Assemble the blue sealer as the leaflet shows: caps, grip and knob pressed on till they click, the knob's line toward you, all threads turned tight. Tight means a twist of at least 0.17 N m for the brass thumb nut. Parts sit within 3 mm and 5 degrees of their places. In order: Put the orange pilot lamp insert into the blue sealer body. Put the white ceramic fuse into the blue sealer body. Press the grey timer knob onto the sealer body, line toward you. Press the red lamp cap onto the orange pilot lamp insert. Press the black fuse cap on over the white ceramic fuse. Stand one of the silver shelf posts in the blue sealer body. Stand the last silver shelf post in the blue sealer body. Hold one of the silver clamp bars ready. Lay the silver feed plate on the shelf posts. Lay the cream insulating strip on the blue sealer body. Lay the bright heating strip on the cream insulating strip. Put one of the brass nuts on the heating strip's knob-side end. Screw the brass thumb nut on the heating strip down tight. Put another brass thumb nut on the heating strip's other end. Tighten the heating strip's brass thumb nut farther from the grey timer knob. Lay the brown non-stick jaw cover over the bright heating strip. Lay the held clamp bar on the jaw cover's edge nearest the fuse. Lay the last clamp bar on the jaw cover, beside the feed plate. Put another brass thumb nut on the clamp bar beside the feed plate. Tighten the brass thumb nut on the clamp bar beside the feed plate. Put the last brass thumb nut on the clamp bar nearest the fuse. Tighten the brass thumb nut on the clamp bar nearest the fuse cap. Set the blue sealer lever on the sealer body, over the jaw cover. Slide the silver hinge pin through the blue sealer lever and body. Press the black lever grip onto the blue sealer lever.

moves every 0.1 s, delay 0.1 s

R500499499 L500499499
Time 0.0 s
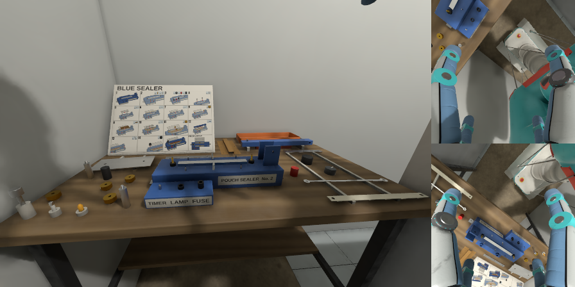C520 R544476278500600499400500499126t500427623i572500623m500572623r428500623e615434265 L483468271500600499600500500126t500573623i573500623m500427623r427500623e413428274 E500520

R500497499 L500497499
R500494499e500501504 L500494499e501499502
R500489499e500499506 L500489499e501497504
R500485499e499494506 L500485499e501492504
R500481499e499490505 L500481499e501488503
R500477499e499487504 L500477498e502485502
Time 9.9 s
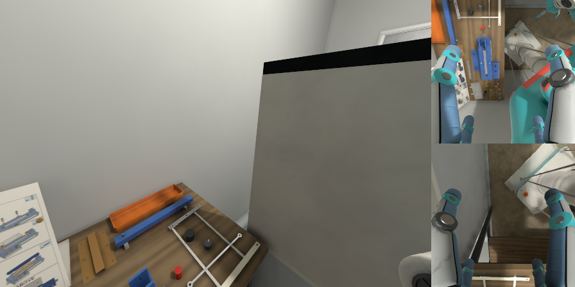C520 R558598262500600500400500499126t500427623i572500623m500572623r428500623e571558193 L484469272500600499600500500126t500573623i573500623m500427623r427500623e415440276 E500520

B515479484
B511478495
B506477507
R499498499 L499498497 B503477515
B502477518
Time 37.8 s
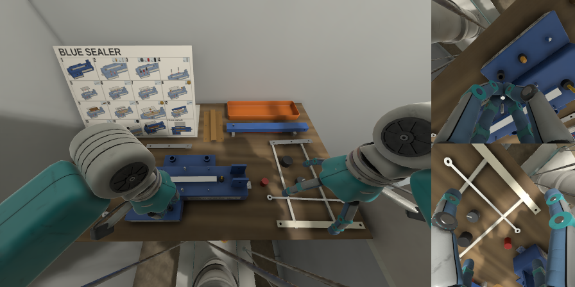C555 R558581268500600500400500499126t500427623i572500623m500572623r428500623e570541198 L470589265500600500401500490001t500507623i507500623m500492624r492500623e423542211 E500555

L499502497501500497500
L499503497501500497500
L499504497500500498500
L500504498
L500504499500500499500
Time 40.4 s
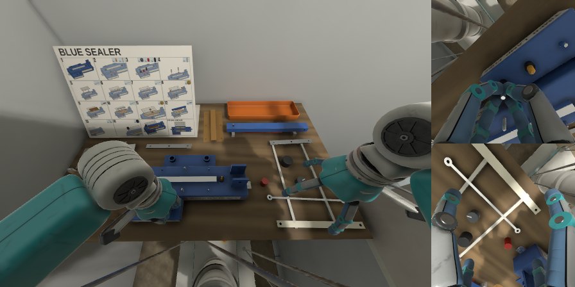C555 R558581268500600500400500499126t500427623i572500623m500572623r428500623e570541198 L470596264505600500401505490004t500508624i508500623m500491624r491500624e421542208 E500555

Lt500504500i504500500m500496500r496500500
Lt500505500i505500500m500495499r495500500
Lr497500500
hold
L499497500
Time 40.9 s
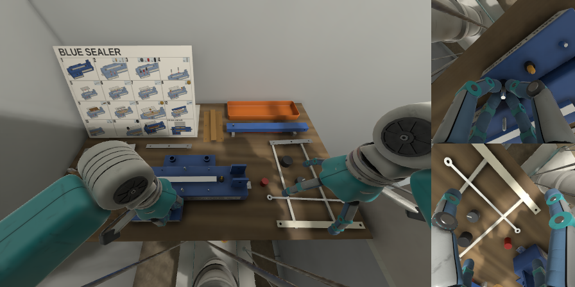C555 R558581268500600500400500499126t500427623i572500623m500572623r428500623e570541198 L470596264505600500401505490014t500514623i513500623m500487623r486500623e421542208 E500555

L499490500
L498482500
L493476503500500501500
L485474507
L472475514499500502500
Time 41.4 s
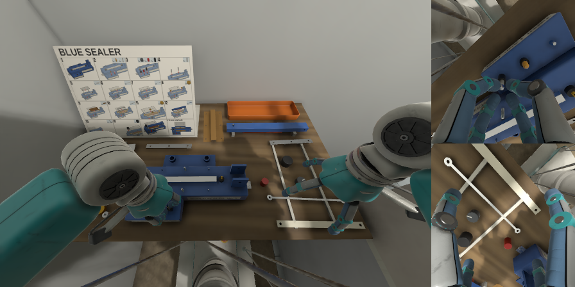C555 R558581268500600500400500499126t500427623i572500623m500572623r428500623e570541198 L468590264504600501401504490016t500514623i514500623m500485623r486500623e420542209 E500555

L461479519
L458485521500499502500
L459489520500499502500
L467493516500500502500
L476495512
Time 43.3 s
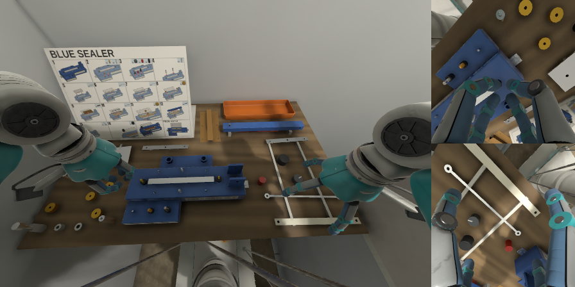C555 R558581268500600500400500499126t500427623i572500623m500572623r428500623e571541198 L443579277500600500401500489016t500514623i514500623m500485623r486500623e406539216 E500555

B501498446
B502498439
L500499500 B502497432
B502496426
B501495421
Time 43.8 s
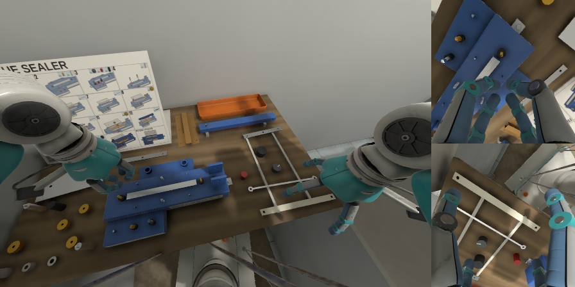C555 R558581268500600500400500499126t500427623i572500623m500572623r428500623e571541198 L443579277500600500401500489016t500514623i514500623m500485623r486500623e406539216 E500555

R500499499 L500499500 B501493420
R500499499 Le504501500 B502492418
B503490416
B503490416
L500499500500501500500 B503489418
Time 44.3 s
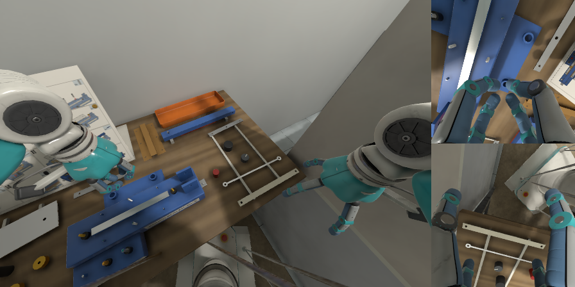C555 R558581268500600500400500499126t500427623i572500623m500572623r428500623e571541198 L443579277500600500401500489016t500514623i514500623m500485623r486500623e407539216 E500555

B504487422
B504485426
B503485431
B503485438
L499499498500499500500 B503483444
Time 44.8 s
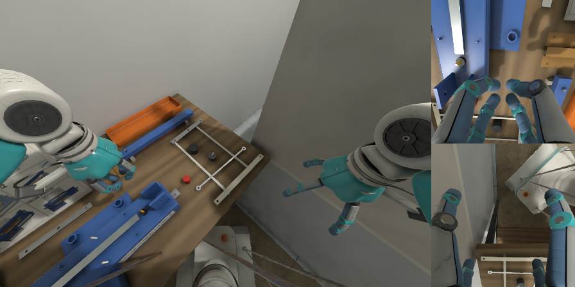C555 R558581268500600500400500499126t500427623i572500623m500572623r428500623e570541198 L443579277500600500400500490016t500514623i514500623m500485623r486500623e407539216 E500555

B503481453
B501481460
L499499499 B501480468
B500479474
B500479483
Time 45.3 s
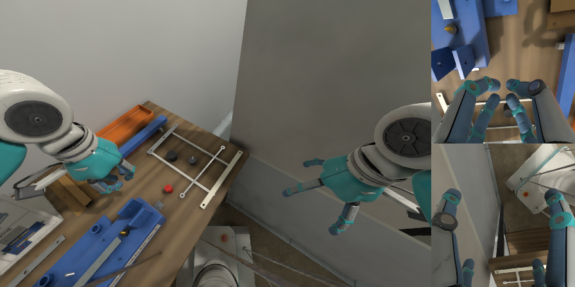C555 R559581268500600500400500499126t500427623i572500623m500572623r428500623e571541198 L444579277500600500401500489016t500514623i514500623m500485623r486500623e407539216 E500555

R500499501
hold
hold
hold
L500497500t500502500i502500500m500498500r498500500 B500500500
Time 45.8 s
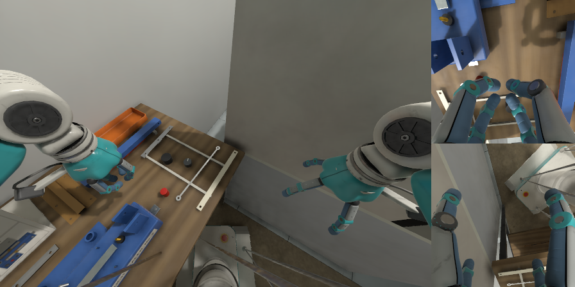C555 R558581268500600500400500499126t500427623i572500623m500572623r428500623e571541198 L443579277500600500401500489016t500514623i514500623m500485623r486500623e407539216 E500555

L500496500t500510500i511500500m500490500r489500500
Lt500511500i511500500m500489500r489500500
Li509500500r491500500
hold
R500499499
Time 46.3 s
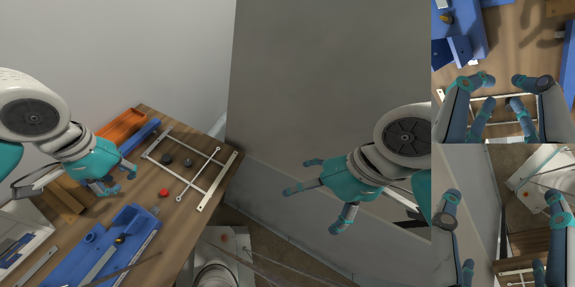C555 R558581268500600500400500499126t500427623i572500623m500572623r428500623e571541198 L443578277500600500401500489036t500525623i524500623m500475623r476500623e407539216 E500555

hold
L502500502
L507503505499498499500e504501508
L513508510498495499500e507501516
L519512516496492499500e510500523
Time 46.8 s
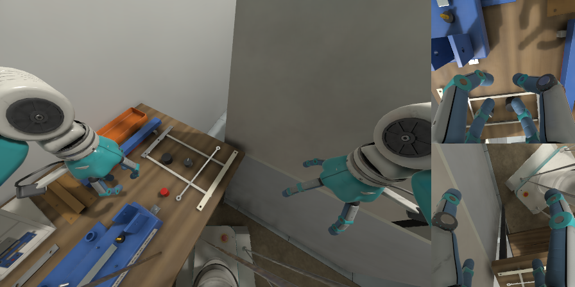C555 R558581268500600500400500499126t500427623i572500623m500572623r428500623e571541198 L445580278501600499401500487038t500526623i525500623m500474623r475500623e409539219 E500555

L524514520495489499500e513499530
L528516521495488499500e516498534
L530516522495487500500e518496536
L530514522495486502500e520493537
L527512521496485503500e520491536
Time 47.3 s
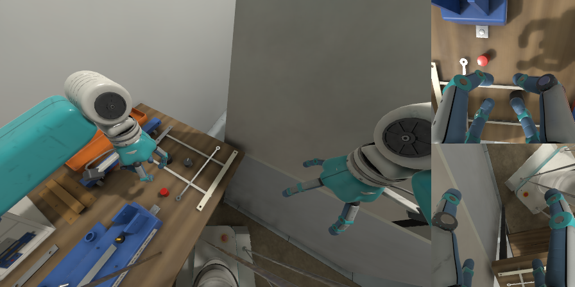C555 R558581268500600500400500499126t500427623i572500623m500572623r428500623e571541198 L459588289502599490406499466038t500526623i525500623m500474623r474500623e418537238 E500555

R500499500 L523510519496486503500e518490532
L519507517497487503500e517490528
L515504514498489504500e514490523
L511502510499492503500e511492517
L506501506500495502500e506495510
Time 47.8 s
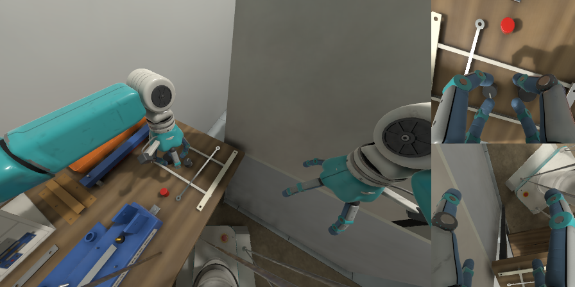C555 R558581268500600500400500499126t500427623i572500623m500572623r428500623e571541198 L470593298499599483417490445038t500526623i525500623m500474623r474500623e426532252 E500555

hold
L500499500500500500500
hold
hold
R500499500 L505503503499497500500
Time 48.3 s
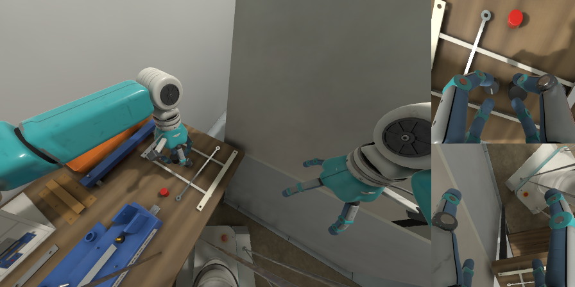C555 R558581268500600500400500499126t500427623i572500623m500572623r428500623e571541198 L471594300498599483418489443038t500526623i525500623m500474623r474500623e427532253 E500555

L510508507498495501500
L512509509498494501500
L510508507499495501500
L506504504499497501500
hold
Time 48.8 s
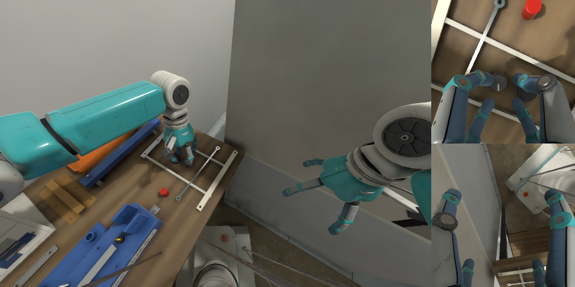C555 R558581268500600500400500499126t500427623i572500623m500572623r428500623e570541198 L475598303499598480423486437038t500526623i525500623m500474623r474500623e433529257 E500555

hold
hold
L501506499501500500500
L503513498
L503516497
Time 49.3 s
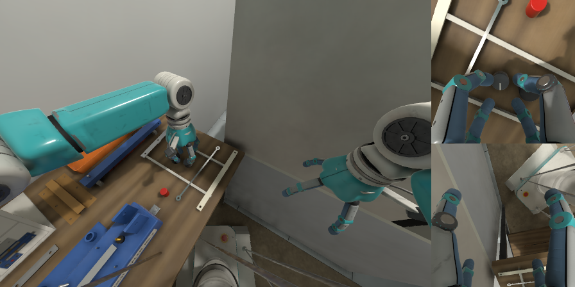C555 R558581268500600500400500499126t500427623i572500623m500572623r428500623e571541198 L476600303498598480424486436038t500526623i525500623m500474623r474500623e436529257 E500555

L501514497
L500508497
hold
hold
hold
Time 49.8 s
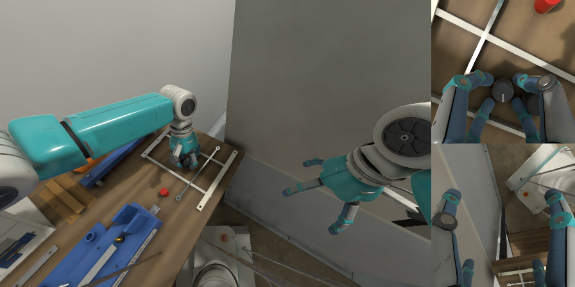C555 R558581268500600500400500499126t500427623i572500623m500572623r428500623e571541198 L477605302498598480424486436038t500526623i525500623m500474623r474500623e438529257 E500555

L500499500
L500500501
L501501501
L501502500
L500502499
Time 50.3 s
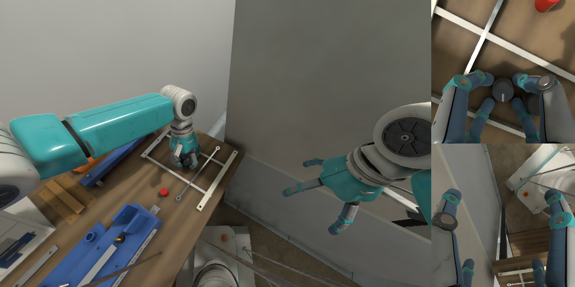C555 R558581268500600500400500499126t500427623i572500623m500572623r428500623e571541198 L477606303498598480424486436038t500526623i525500623m500474623r474500623e438528258 E500555

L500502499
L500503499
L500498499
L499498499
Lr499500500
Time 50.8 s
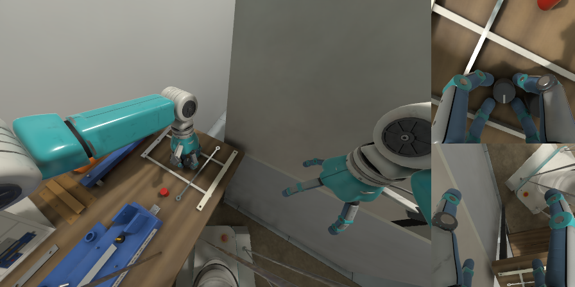C555 R558581268500600500400500499126t500427623i572500623m500572623r428500623e571541198 L477606303498598481424486436038t500526623i525500623m500475623r475500623e438528258 E500555

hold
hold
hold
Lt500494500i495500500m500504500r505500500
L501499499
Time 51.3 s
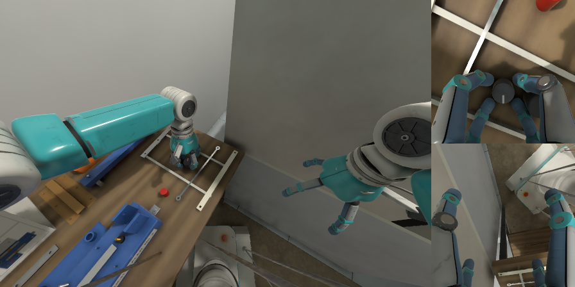C555 R558581268500600500400500499126t500427623i572500623m500572623r428500623e571541198 L477606303498598480424486436038t500526623i525500623m500475623r474500623e438528258 E500555

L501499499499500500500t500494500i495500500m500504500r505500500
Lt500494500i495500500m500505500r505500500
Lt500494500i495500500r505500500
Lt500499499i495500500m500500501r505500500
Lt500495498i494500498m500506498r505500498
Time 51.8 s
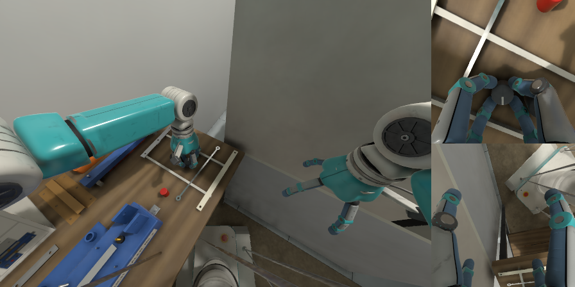C555 R558581268500600500400500499126t500427623i572500623m500572623r428500623e571541198 L477606302499598480424486437025t500518624i520500624m500479623r480500624e439528258 E500555

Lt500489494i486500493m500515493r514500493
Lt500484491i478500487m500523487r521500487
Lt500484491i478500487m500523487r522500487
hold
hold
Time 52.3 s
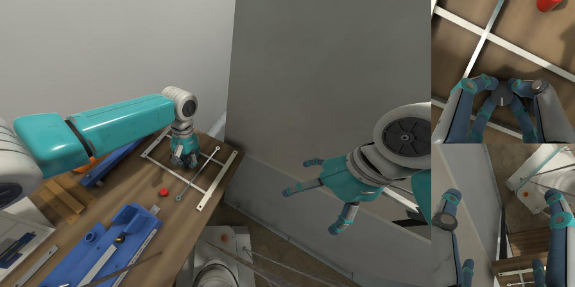C555 R558581268500600500400500499126t500427623i572500623m500572623r428500623e571541198 L477606302499598480424486436022t500516623i518500623m500480623r482500623e439528258 E500555

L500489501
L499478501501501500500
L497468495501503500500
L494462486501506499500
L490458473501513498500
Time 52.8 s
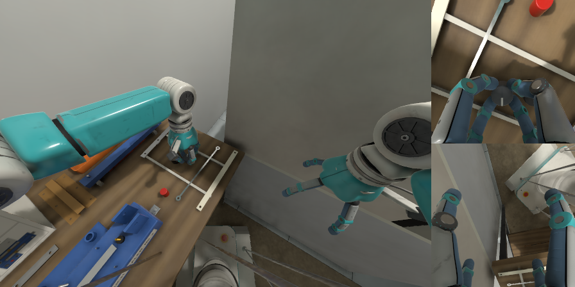C555 R558581268500600500400500499126t500427623i572500623m500572623r428500623e571541198 L476599302498598481423486438022t500516623i518500623m500480623r482500623e435529256 E500555

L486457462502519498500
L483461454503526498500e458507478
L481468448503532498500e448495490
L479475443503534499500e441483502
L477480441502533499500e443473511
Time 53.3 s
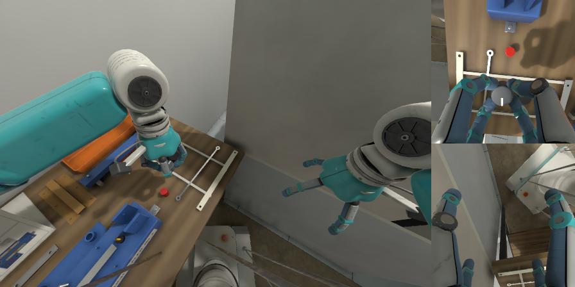C555 R558581268500600500400500499126t500427623i572500623m500572623r428500623e571541198 L469578282495599488404492472022t500516623i517500623m500480623r482500623e413533247 E500555

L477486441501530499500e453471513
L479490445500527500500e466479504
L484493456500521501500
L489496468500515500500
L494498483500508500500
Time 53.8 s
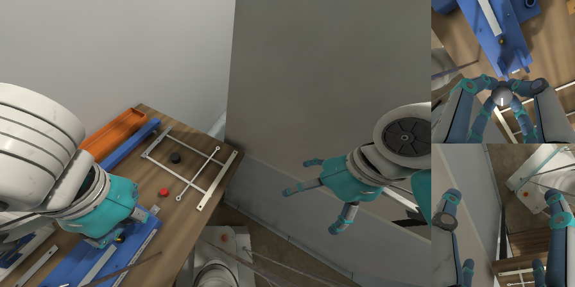C555 R558581268500600500400500499126t500427623i572500623m500572623r428500623e571541198 L458572253491599495403492523022t500516623i517500623m500480623r482500623e392522249 E500555

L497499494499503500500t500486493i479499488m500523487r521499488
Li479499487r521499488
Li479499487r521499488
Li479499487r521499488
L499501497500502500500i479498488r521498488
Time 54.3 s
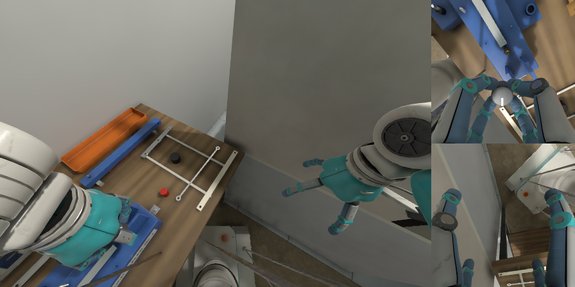C555 R558581268500600500400500499126t500427623i572500623m500572623r428500623e571541198 L456571248491599495405492530022t500516623i517500622m500480623r482500623e390522247 E500555

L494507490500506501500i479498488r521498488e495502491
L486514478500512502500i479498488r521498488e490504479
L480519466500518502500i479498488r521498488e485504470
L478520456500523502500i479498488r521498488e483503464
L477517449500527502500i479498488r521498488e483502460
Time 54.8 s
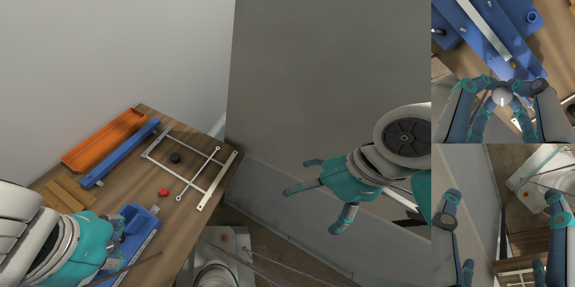C555 R558581268500600500400500499126t500427623i572500623m500572623r428500623e571541198 L451577240488599497411491545022t500516623i517500622m500480623r482500623e386523240 E500555

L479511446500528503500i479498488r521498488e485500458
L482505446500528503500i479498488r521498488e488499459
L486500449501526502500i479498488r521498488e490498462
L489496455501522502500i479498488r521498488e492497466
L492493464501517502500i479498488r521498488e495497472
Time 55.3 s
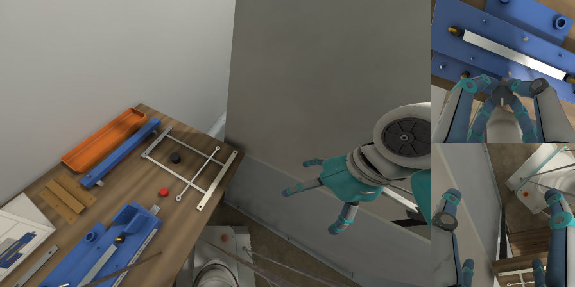C555 R558581268500600500400500499126t500427623i572500623m500572623r428500623e571541198 L440583210484599505448487584022t500516623i517500622m500480623r482500623e378522215 E500555

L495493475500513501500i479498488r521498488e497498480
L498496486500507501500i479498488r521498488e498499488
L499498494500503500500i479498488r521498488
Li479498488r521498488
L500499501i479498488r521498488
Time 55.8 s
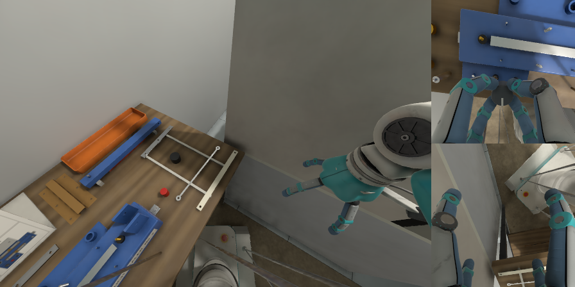C555 R558581268500600500400500499126t500427623i572500623m500572623r428500623e571541198 L439581201483598508463486592022t500516623i517500622m500480623r482500623e377521209 E500555

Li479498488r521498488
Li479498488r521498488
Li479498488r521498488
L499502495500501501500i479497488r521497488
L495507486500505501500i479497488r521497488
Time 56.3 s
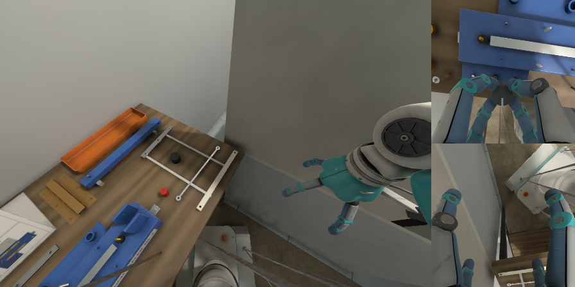C555 R558581268500600500400500499126t500427623i572500623m500572623r428500623e571541198 L438581201483598508463486592022t500516623i517500622m500480623r482500623e377522209 E500555

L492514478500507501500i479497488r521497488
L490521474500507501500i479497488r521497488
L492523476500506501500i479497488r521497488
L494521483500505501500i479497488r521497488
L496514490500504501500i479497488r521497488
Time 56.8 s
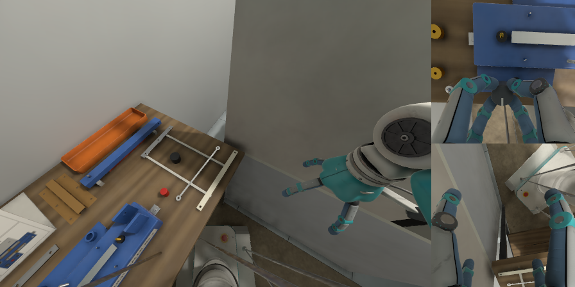C555 R558581268500600500400500499126t500427623i572500623m500572623r428500623e571541198 L435590191482598510473485595022t500516623i517500622m500480623r482500623e377521205 E500555

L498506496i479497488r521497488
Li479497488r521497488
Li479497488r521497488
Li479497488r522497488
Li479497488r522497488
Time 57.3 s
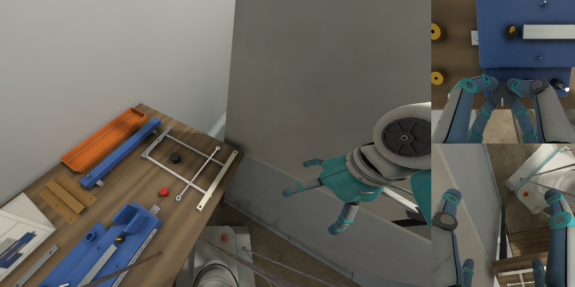C555 R558581268500600500400500499126t500427623i572500623m500572623r428500623e571541198 L434594188482598511476485596022t500516623i517500622m500480623r482500623e378522205 E500555

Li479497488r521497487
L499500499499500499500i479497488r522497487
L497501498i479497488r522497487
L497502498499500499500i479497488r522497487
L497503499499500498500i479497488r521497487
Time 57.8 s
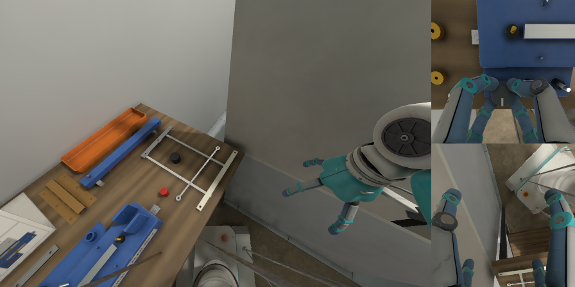C555 R558581268500600500400500499126t500427623i572500623m500572623r428500623e571541198 L433594188483598510476486596022t500516623i517500622m500480623r482500623e377521205 E500555

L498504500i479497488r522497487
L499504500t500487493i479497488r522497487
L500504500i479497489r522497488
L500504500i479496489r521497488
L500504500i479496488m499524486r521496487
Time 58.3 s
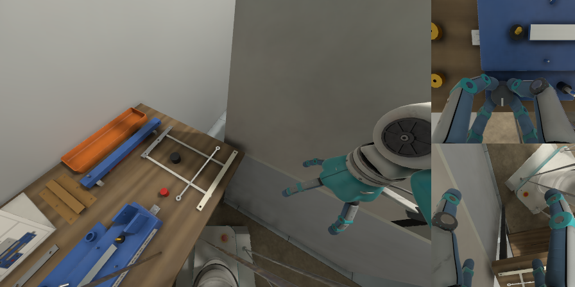C555 R558581268500600500400500499126t500427623i572500623m500572623r428500623e571541198 L432597187485598509475487596022t500516623i517500622m500480623r482500622e377521206 E500555

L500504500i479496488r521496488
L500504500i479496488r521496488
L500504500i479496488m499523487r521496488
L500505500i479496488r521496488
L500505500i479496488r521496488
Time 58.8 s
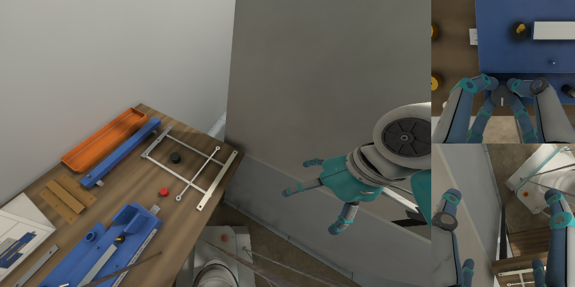C555 R558581268500600500400500499126t500427623i572500623m500572623r428500623e571541198 L432599187485598509476487596022t500516623i518500623m500480623r482500622e377522206 E500555

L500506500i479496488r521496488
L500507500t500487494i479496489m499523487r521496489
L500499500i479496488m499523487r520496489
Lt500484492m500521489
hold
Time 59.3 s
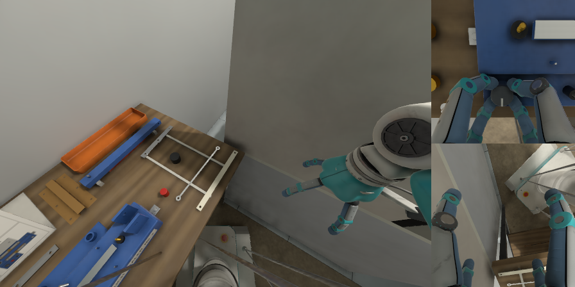C555 R558581268500600500400500499126t500427623i572500623m500572623r428500623e571541198 L432600187484598509475488596022t500516623i518500622m500480622r483500622e377522206 E500555

hold
Lm500522489r521500488
hold
Lt500487493i482500491m500519491r519500490
Lt500494498i492500497m500509497r508500497
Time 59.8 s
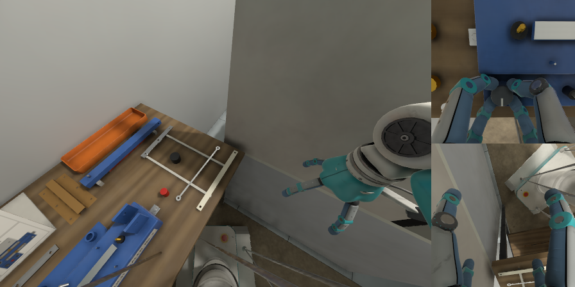C555 R558581268500600500400500499126t500427623i572500623m500572623r428500623e571541198 L432600187484598509475487596022t500516623i517500622m500480622r482500622e378522206 E500555

L500499499t500501500i501500500m500499500r499500500
Lt500502500i502500500m500498500r498500500
L500499500t500503500i502500500m500497500r497500500
Lt500503500i503500500m500497500r497500500
Lt500507500i505500500m500495500r495500500
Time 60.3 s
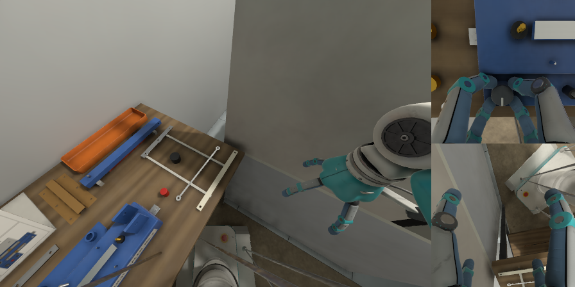C555 R558581268500600500400500499126t500427623i572500623m500572623r428500623e571541198 L432600187485598509475487596028t500519623i520500623m500478623r480500623e377522206 E500555

Li504500500
Lm500495500
L500498500t500499500i500500501m500500501r501500501
L501493500500499500500t500496499i497500499m500503500r504500499
L503487501t500491497i489500496m500512497r511500496
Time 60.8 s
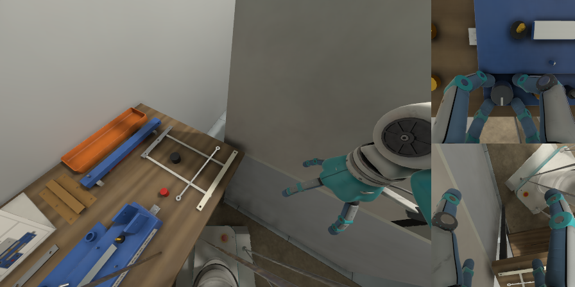C555 R558581268500600500400500499126t500427623i572500623m500572623r428500623e571541198 L432600188485598509475487596039t500525623i524500623m500473623r475500623e377522206 E500555

L507485510500495499500t500486494i481500491m500520492r519500491
L512486521501490498500t500502501i503500501m500500501r498500501
L517487530501487498500r492500504
L520488534501487497500i511500505
L526489536501488497500
